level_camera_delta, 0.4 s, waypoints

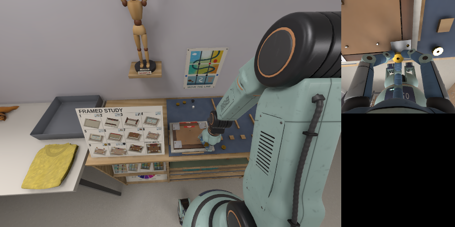R 205 680 297, 0 100 0, 84 0 -54, 19, tips 0 -17 146, 16 7 146, -15 9 146. Base. Camera 737, 0 80 61, 100 0 0

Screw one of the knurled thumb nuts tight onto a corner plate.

R501499500500500500487t500499500i501501500m499500500 B500500500
